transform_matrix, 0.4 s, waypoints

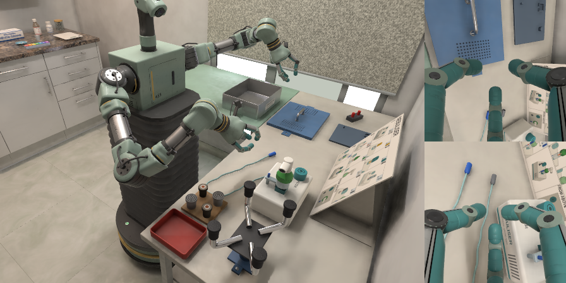R 556 -32 174, 40 69 -60, 87 -49 2, 21, tips 0 -21 145, 15 8 144, -15 9 144. L 486 432 261, 52 25 -82, 71 41 57, 37, tips 0 27 146, 23 -13 146, -23 -13 147. Base. Camera 885 -764 705, -46 68 -57, 81 59 4
right matrix: 0.282 0.872 0.399 0.556 0.531 -0.489 0.692 -0.032 0.799 0.017 -0.601 0.174; gripper: 0.021; thumb: 0.000 -0.021 0.145; index: 0.015 0.008 0.144; middle: -0.015 0.009 0.144
left matrix: -0.479 0.710 0.516 0.486 0.877 0.411 0.249 0.432 -0.035 0.572 -0.820 0.261; gripper: 0.037; thumb: 0.000 0.027 0.146; index: 0.023 -0.013 0.146; middle: -0.023 -0.013 0.147
base: 0.000 0.000 0.000

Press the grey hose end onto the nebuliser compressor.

right matrix: 0.055 0.894 0.445 0.600 0.721 -0.344 0.602 0.061 0.691 0.288 -0.663 0.155; gripper: 0.031; thumb: 0.000 -0.023 0.147; index: 0.020 0.011 0.147; middle: -0.021 0.012 0.147
left matrix: -0.479 0.710 0.516 0.487 0.877 0.411 0.248 0.431 -0.036 0.572 -0.820 0.261; index: 0.022 -0.013 0.146
base: -0.001 0.000 0.001
